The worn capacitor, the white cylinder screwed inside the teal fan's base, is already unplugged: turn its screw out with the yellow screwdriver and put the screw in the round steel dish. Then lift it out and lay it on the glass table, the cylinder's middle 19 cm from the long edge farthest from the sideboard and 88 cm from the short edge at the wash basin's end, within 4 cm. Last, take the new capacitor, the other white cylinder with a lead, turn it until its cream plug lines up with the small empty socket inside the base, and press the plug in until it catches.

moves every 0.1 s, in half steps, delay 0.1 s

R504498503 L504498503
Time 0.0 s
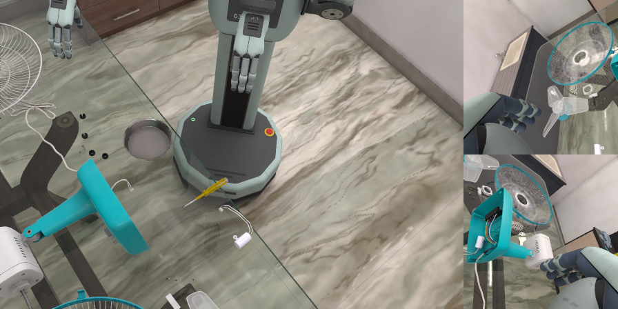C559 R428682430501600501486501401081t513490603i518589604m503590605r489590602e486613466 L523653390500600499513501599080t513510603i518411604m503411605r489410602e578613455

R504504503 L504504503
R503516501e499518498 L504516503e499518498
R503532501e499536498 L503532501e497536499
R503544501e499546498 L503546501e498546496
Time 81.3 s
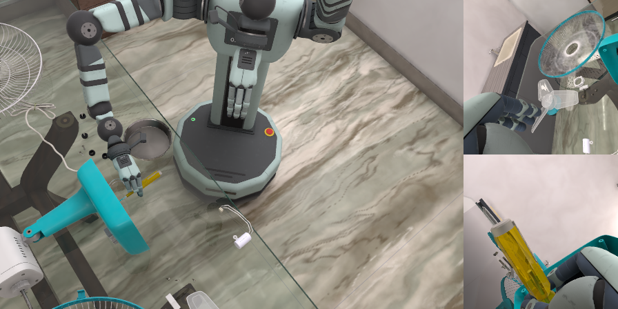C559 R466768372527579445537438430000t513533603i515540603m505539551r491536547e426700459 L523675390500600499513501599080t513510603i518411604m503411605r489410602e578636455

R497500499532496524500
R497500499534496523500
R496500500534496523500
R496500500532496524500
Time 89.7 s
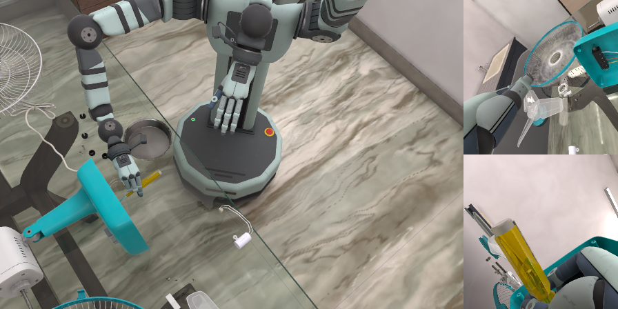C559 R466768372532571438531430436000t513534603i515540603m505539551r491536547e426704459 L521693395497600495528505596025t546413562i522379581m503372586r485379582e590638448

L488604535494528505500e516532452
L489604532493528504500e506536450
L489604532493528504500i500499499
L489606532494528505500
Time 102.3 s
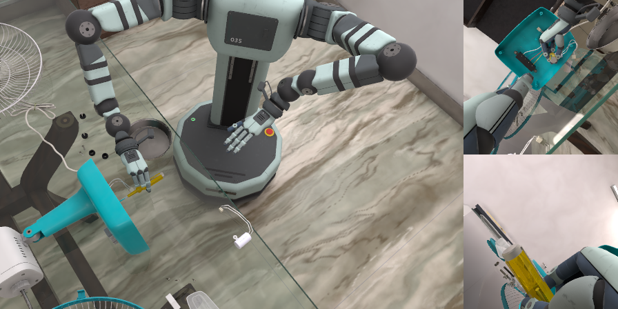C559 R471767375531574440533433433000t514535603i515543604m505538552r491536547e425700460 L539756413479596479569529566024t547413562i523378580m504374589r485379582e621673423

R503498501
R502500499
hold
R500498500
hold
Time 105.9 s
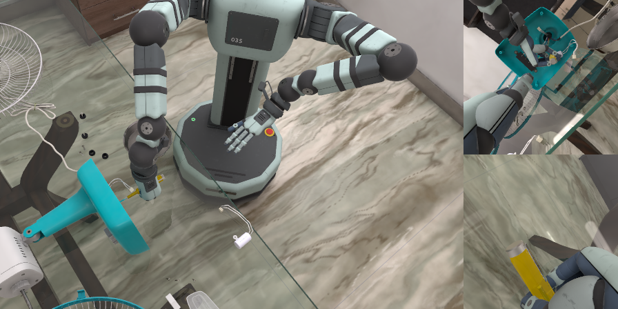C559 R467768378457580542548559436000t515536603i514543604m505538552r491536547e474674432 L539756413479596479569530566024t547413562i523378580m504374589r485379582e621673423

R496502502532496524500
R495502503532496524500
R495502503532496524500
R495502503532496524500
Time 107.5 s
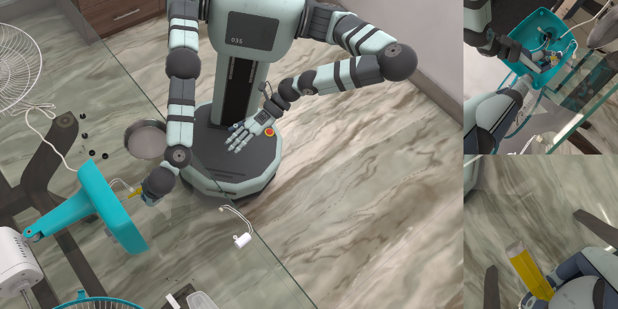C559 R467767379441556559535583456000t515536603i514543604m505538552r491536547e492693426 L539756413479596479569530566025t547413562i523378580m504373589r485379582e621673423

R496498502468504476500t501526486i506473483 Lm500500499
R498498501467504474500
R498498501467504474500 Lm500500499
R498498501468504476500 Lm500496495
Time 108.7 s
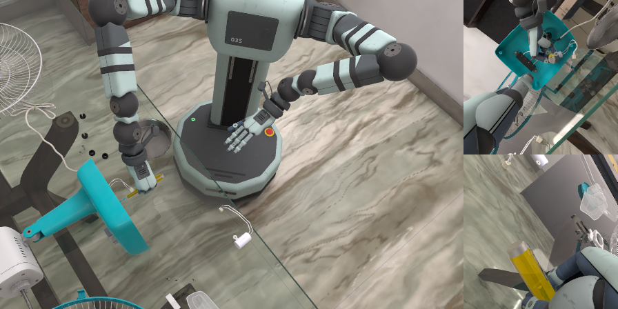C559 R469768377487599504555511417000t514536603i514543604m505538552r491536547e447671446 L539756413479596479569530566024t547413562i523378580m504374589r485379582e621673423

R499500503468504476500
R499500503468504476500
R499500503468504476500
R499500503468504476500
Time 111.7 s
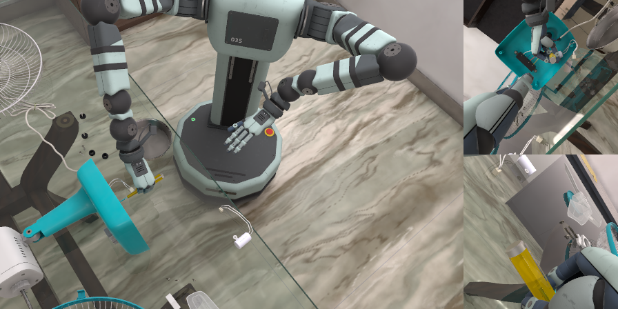C559 R469769377491600500555505417000t514535603i514542604m505538551r491536547e444672448 L539756413479596479569530566024t547413562i523378580m504374589r485379582e621673423

R496500500533498526500
R496500500535498525500
R494500501534498523500
R494500501532496524500
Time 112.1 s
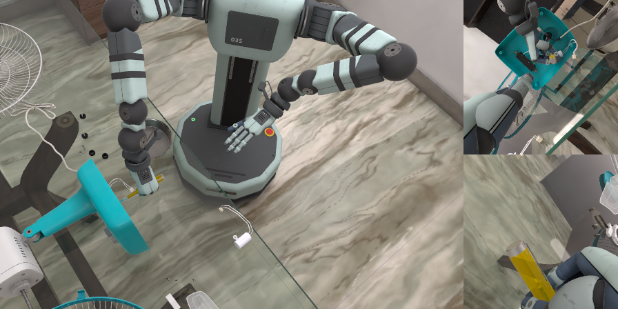C559 R468768377473594522554534423000t514535603i514542604m505538551r491536547e458670440 L539756413479596479569530566024t547413562i523378580m504374589r485379582e621673423

R495500503532496524500
R494500501533498526500
R494500501533498526500
R494500501533496526500
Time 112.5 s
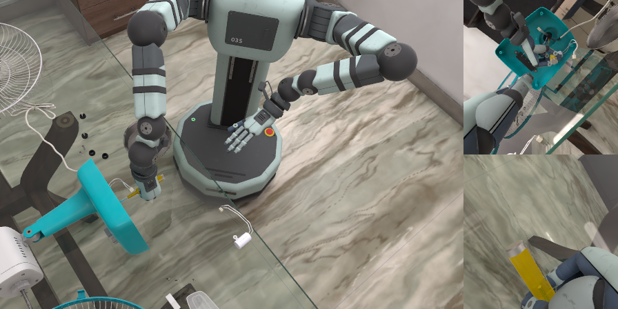C559 R467768378457580541548559435000t514535603i514542604m505538551r491536547e473674432 L539756413479596479569530566025t547413562i523378580m504374589r485379582e621673423

R495500503532496524500
R495500503532498524500 Lm500500499
R494500501532498524500
R494500501532498524500 Lm500500499
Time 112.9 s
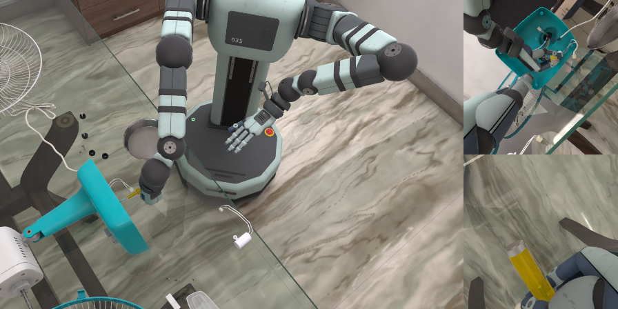C559 R466767379443560556538580453000t514535603i514542604m505538551r491536547e488687427 L539756413479596479569530566024t547413562i523378580m504374589r485379582e621673423

R495498503526496521500 Lm500496495
R496498504515498513500
R494498505
hold
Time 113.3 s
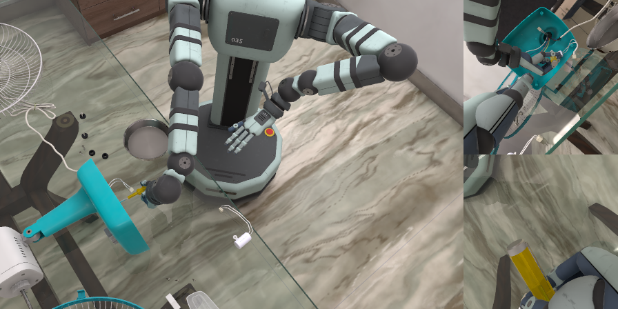C559 R466767378435541564527591469000t515535603i514542604m505538551r491536547e494706426 L539756412479596479569530566024t547413562i523378580m504375590r485379582e621673423

hold
hold
R496498506
R496498506494502496500
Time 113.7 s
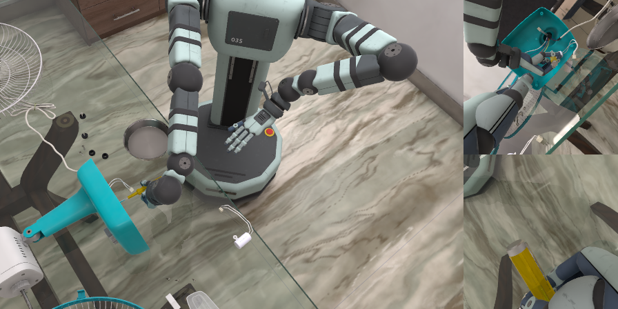C559 R466767378435541564527591469000t515535603i514542604m505538551r491536547e493706426 L539756413479596479569530566024t547413562i523378580m504374589r485379582e621673423

R494498505482504487500
R494496505471504478500
R496494504468506476500
R497496504468506476500
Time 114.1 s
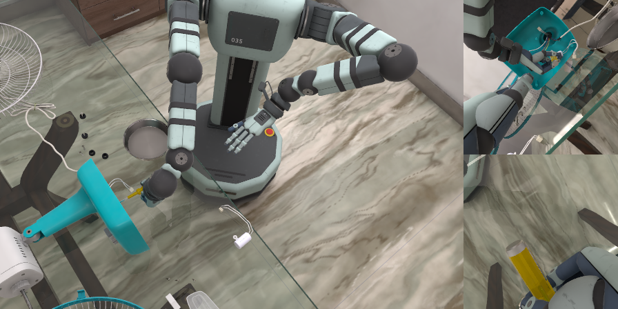C559 R466767379440553560534585459000t514535603i514542604m505538551r491536547e492694426 L539756412479596479569530566024t547413562i523378580m504374589r485379582e621673423

R496498502468506476500
R496496502466504477500
R496496500466504477500
R496496502468506476500
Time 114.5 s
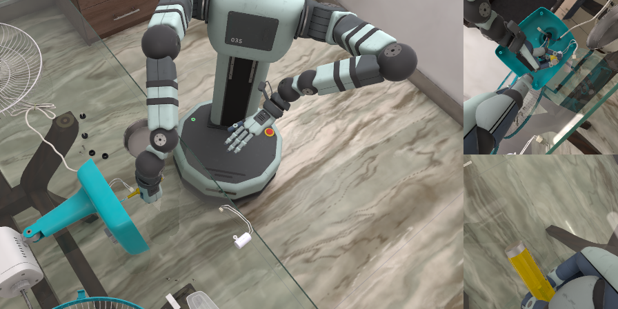C559 R467768378452575546546566441000t514535603i514542604m505539552r491536547e477678430 L539756413479596479569530566024t547413562i523378580m504374589r485379582e621673423

R496498502468506476500
R496498502468506476500
R496498502468506476500
R496498500468506476500
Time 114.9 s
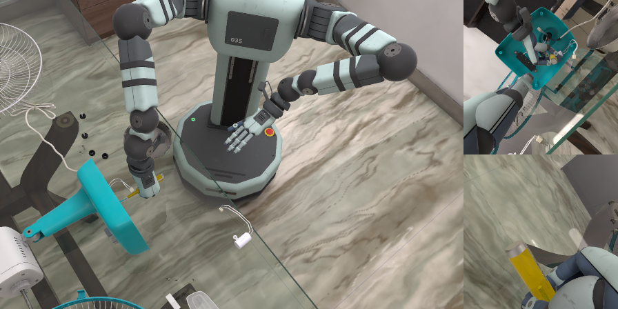C559 R468768378465589531552545428000t514535603i514542604m505539552r491536547e460671438 L539756413479596479569530566024t547413562i523378580m504374589r485379582e621673423

R496498502468504476500
R496498502468504476500
R496500502468504476500
R496500502468504476500
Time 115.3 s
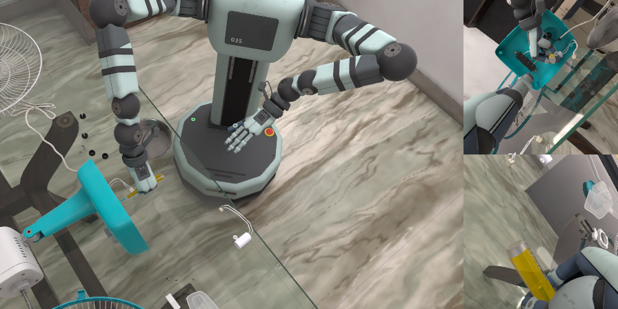C559 R468768377485599507555514418000t514535603i514542604m505539552r491536547e446672446 L539756413479596479569530566025t547413562i523378580m504374589r485379582e621673423

R497500504468504476500 Lm500500499
R496500502468504476500
R496500502468504476500 Lm500500499
R499500503468506476500 Lm500496495
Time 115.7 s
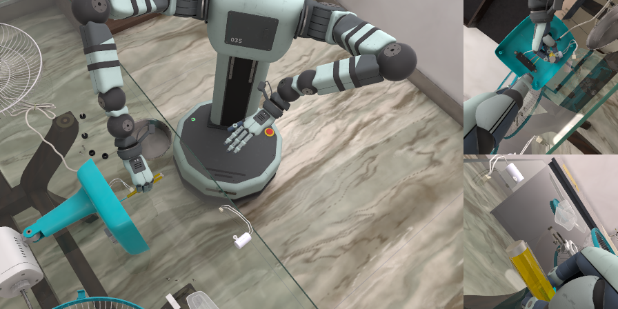C559 R469768376502599483553485417000t514535603i514542604m505539552r491536547e434679454 L539756413479596479569530566024t547413562i523378580m504375591r485379582e621673423

R499502503468504476500
R499502503468504476500
R499500503468504476500
R501500502468504476500
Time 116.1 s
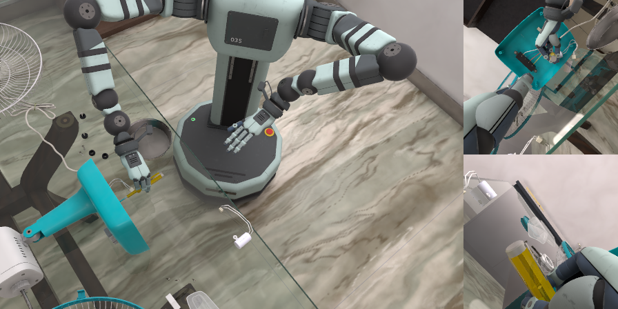C559 R470768376518590461545457422000t514535603i514542604m505539552r491536547e426689460 L539756413479596479569529566024t547413562i523378580m504374589r485379582e621673423

R501500502468504476500
R501498502475502481500
R501500502487500491500
hold
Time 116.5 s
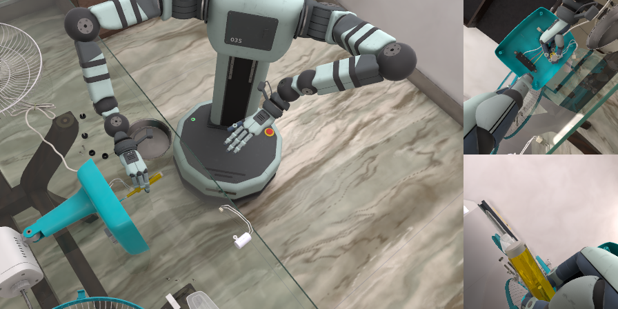C559 R470767375530576442534435432000t514535603i514542604m505539552r491536547e424701462 L539756413479596479569529566024t547413562i523378580m504374589r485379582e621673423

hold
R501498502
hold
R497498499
R497500499506500504500
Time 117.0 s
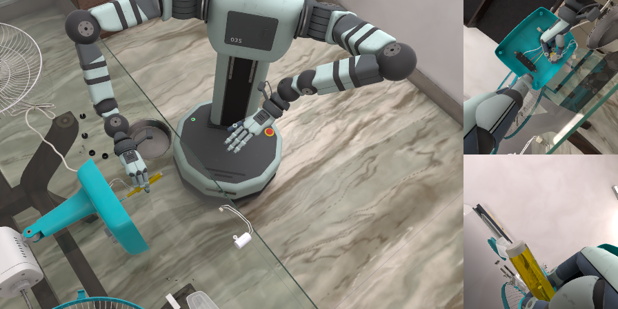C559 R470767375531574441533433434000t514535603i514542604m505539552r491536547e424702462 L539756413479596479569529566024t547413562i523378580m504374589r485379582e621673423

R497500499518498513500
R497498499528496520500
R496498497531496522500
R497498499532498524500
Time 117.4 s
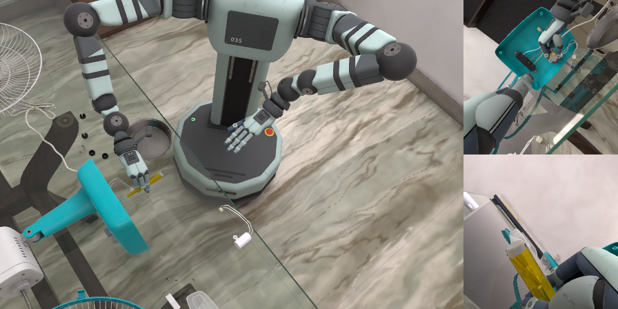C559 R470768376524584452541447426000t514535603i514542604m505539551r491536547e424696462 L539756413479596479569530566024t547413562i523378580m504374589r485379582e621673423

R497500499532498524500
R497498499534496523500
R497500499535496525500
R497498499535496525500
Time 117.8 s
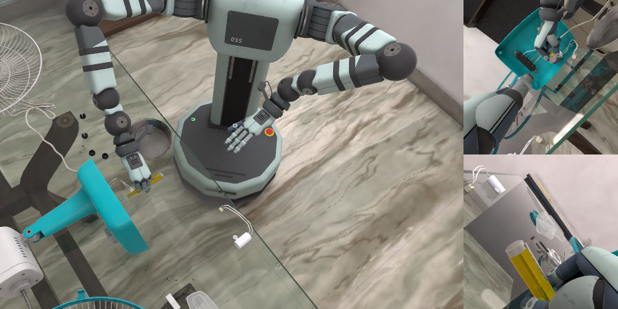C559 R470768376510596473550472418000t514535603i514542604m505538551r491536547e429684458 L539756413479596479569530566025t547413562i523378580m504374589r485379582e621673423

R497498499534496523500
R496498500532496524500 Lm500500499
R496500500533496526500
R496500500533498526500 Lm500500499
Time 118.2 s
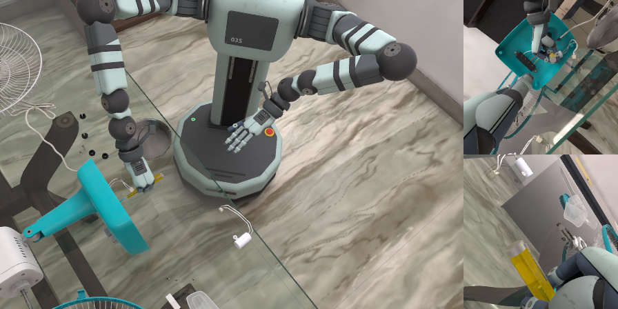C559 R469768377493600496555501417000t514535603i514542604m505538551r491536547e439675451 L539756413479596479569530566024t547413562i523378580m504375590r485379582e621673423

R496500500534498523500 Lm500496495
R496500502534498523500
R496500502535496525500
R496500500533496526500
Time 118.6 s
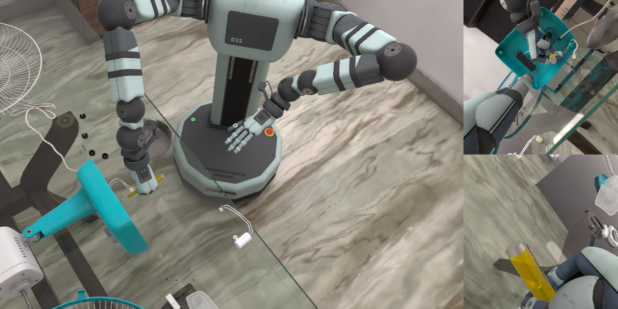C559 R468768378476595519555530422000t514535603i514542604m505538551r491536547e453670442 L539756413479596479569530566024t547413562i523378580m504374590r485379582e621673423

R496500500532498524500
R495500503532498524500
R495500503534496523500
R495500503535496525500
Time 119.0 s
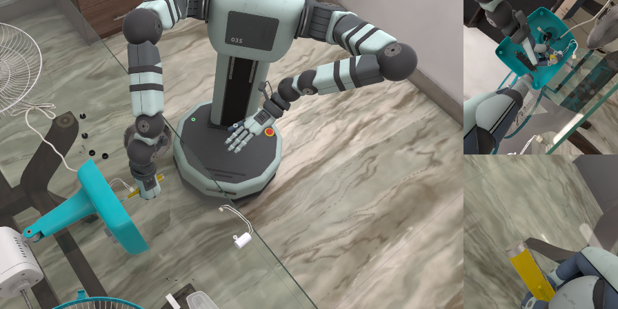C559 R467768378461584537550553432000t514535603i514542604m505538551r491536547e468673434 L539756413479596479569530566024t547413562i523378580m504374589r485379582e621673423

R496500500533498526500
R496500500532498524500
R495500503532496524500
R495500503532496524500
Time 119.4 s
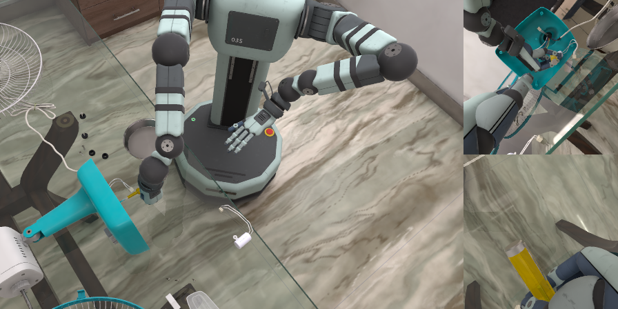C559 R467768379447565553541575448000t514535603i514542604m505538551r491536547e485684428 L539756413479596479569530566024t547413562i523378580m504374589r485379582e621673423

R495500503532496524500
R497498504526496521500
R496498504515498513500
hold
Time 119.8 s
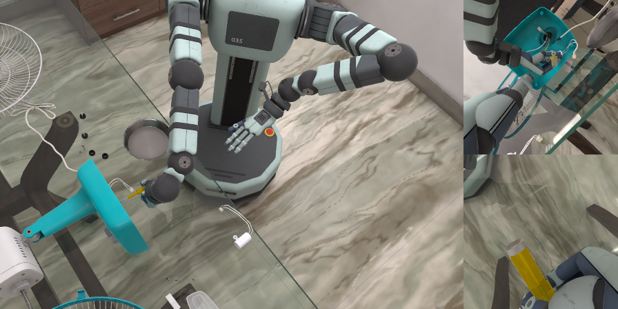C559 R466767379436543563529590467000t515535603i514542604m505538551r491536547e494703426 L539756413479596479569530566024t547413562i523378580m504374589r485379582e621673423

hold
hold
R496498506
hold
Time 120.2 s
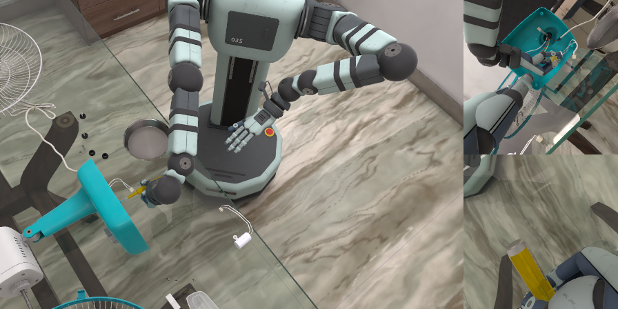C559 R466767379435541564527591470000t515535603i514542604m505538551r491536547e494706426 L539756413479596479569530566024t547413562i523378580m504374589r485379582e621673423

R498496505493502495500
R497496504482504487500
R496496504472506480500
R496496506469506478500
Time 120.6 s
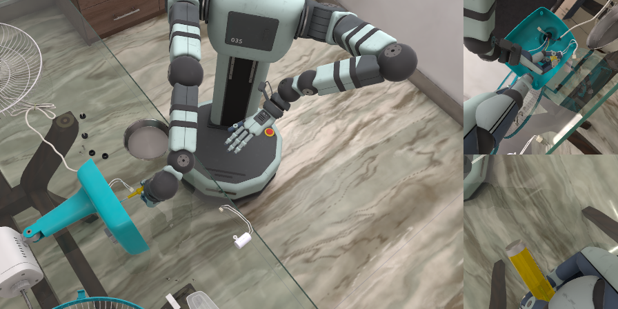C559 R466767379439550561532587462000t515535603i514542604m505539551r491536547e494700426 L539756412479596479569530566025t547413562i523378580m504374589r485379582e621673423

R497496504468504476500t501529483i505474483 Lm500500499
R496498502468504476500
R498498501466506477500 Lm500500499
R497496499466506477500i505474483 Lm500496495
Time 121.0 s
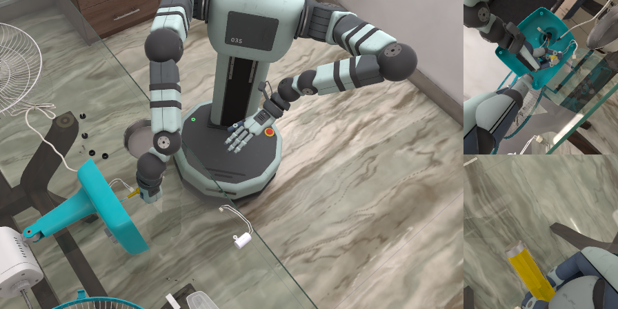C559 R467768379450572549544569443000t514535603i515542604m505539552r491536547e481681429 L539756413479596479569530566024t547413562i523378580m504376591r485379582e621673423

R496496500467506474500
R496498502469504473500
R496500502468504476500
R496500502468506476500
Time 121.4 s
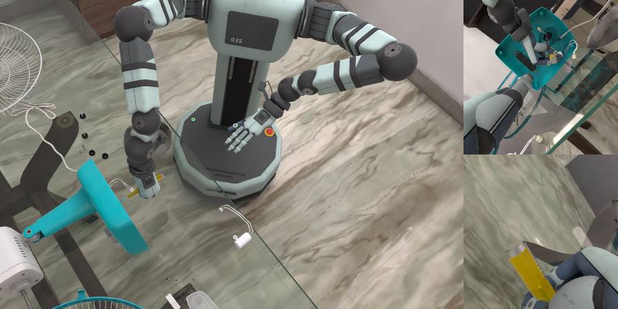C559 R468768378466589530552545428000t513536603i515542604m505539552r491536547e463673436 L539756413479596479569530566024t547413562i523378580m504374589r485379582e621673423

R496498502468506476500
R496498502468504476500
R496500502468504476500
R496500502470504475500
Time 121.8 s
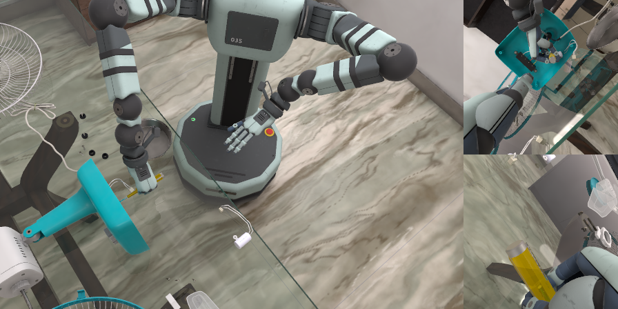C559 R468768377483598509555517418000t513536603i515542604m505539552r491536547e447672445 L539756413479596479569530566024t547413562i523378580m504374589r485379582e621673423

R496500502470504475500
R496502502468504476500
R496502502468504476500
R497502504468504476500
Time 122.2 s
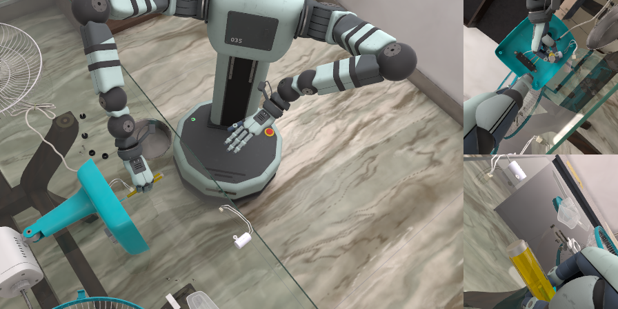C559 R469768377500599486553488416000t513536603i515542604m505539552r491536547e435678453 L539756413479596479569530566024t547413562i523378580m504374589r485379582e621673423

R499502503469504478500
R499504503469504478500
R499502503468504476500
R499500503468502476500
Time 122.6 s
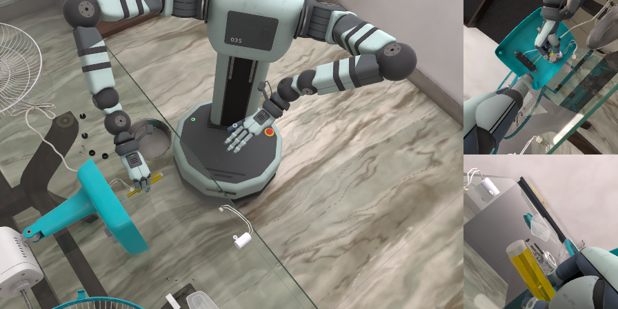C559 R470768376516592463546460420000t513536603i515542604m505539552r491536547e427687460 L539756413479596479569530566024t547413562i523378580m504374589r485379582e621673423

R501500502468502476500t503528483
R501500502468504476500
R501502502475502481500
R501500502487500491500
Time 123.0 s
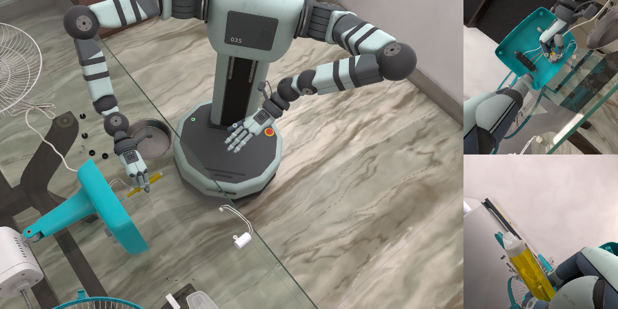C559 R470767375529577443535436431000t513536603i515542604m505539552r491536547e423700463 L539756413479596479569529566024t547413562i523378580m504374589r485379582e621673423

hold
R502498499499500498500t504528484
Lm500500499
hold
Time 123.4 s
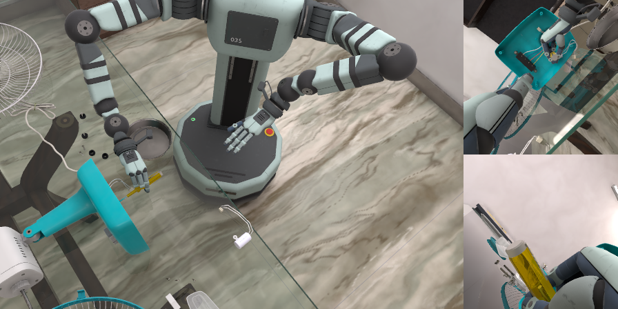C559 R470767375531574441533433434000t514536603i515542604m505539552r491536547e423703463 L539756413479596479569530566025t547413562i523378580m504374589r485379582e621673423

Lm500500499
R497500499 Lm500496495
R497500499506498504500
R499500498518498513500
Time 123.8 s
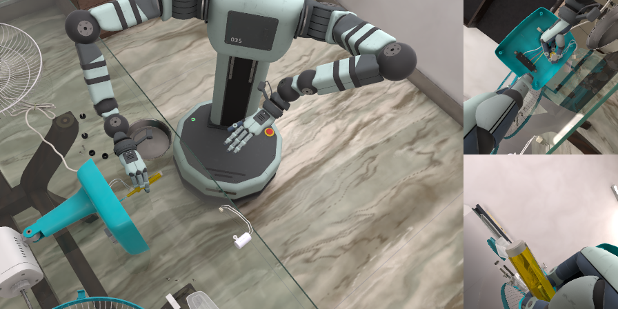C559 R470767375531574441533433433000t514536603i515542604m505539552r491536547e423703463 L539756413479596479569530566024t547413562i523378580m504375590r485379582e621673423

R499500498529498522500
R499500498532496524500
R497500499534496523500
R497500499534496523500
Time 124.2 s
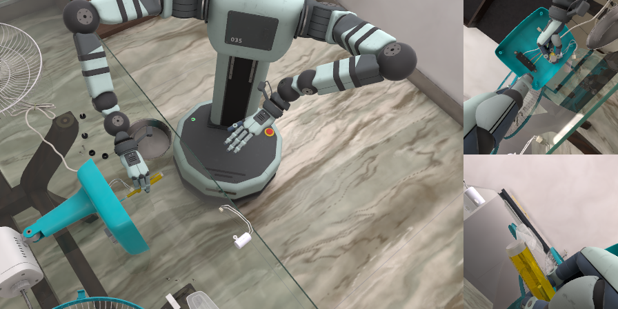C559 R470768375520588457544452424000t514535603i515542604m505539551r491536547e424694462 L539756413479596479569530566024t547413562i523378580m504374589r485379582e621673423

R496500502534496523500
R496500502534496523500
R496500502535496525500
R496500500535496525500
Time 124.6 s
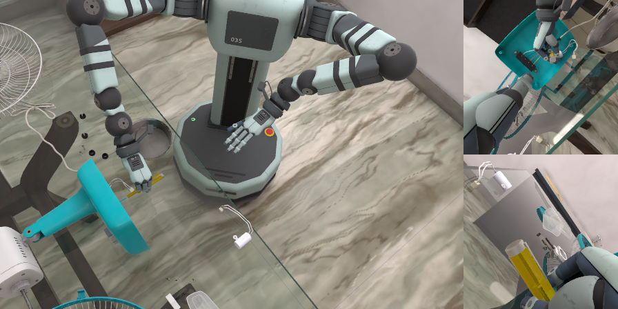C559 R469768376506598479552479417000t514535603i515542604m505539551r491536547e430683457 L539756413479596479569530566024t547413562i523378580m504374589r485379582e621673423

R497500499535498525500
R496500500535498525500
R496500502534496523500
R496498502532496524500
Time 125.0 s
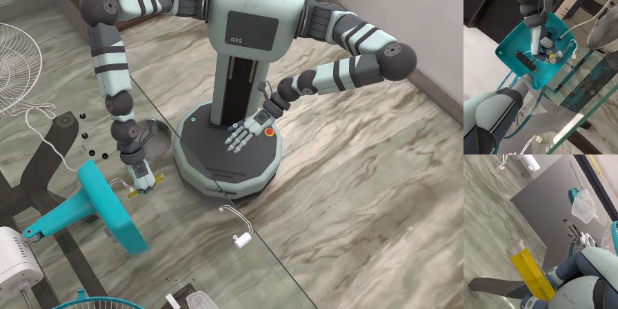C559 R469769377490600500555505417000t515535603i515542604m505539551r491536547e441674449 L539756413479596479569530566024t547413562i523378580m504374589r485379582e621673423

R496498502532498524500
R495500503535498525500
R495500503535498525500
R494500501535496525500
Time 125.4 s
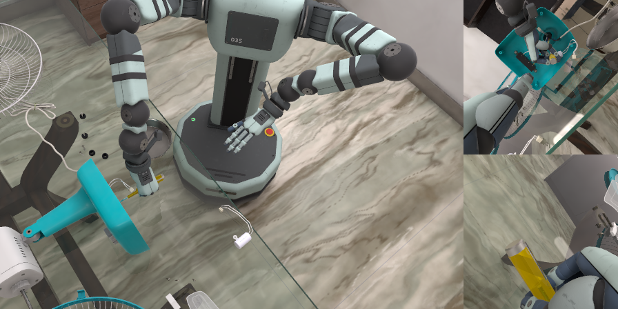C559 R468768377473594522555533423000t515535603i515542604m505539551r491536547e455671440 L539756413479596479569530566024t547413562i523378580m504374589r485379582e621673423

R495500503532496524500
R495500503533498526500
R494500501533498526500
R494500501533498526500
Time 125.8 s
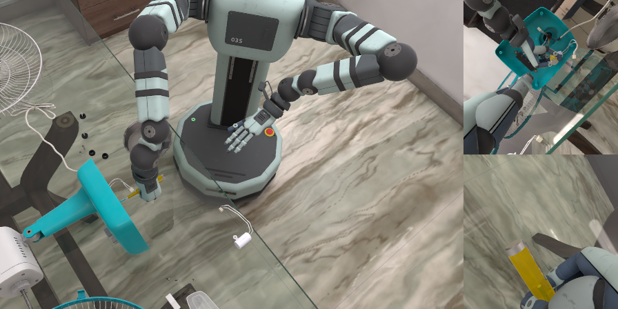C559 R467768378455578543547562438000t515535603i515542604m505539551r491536547e471675432 L539756413479596479569530566025t547413562i523378580m504374589r485379582e621673423

R493498504532498524500
R493498504532498524500 Lm500500499
R493498504532498524500
R495498503532496524500t501529483 Lm500500499
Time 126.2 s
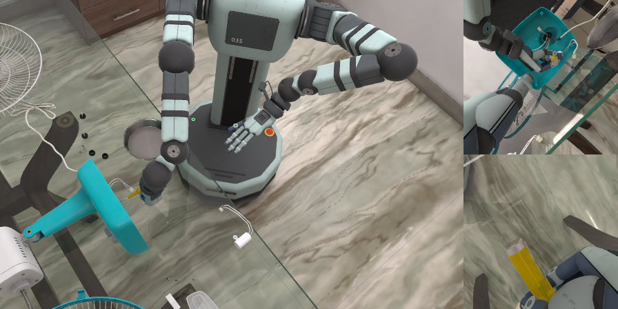C559 R466768378442557558536582456000t515535603i515542604m505539551r491536547e488689426 L539756413479596479569530566024t547413562i523378580m504375590r485379582e621673423

R495498503528498520500 Lm500496495
R496498504515498513500
hold
hold
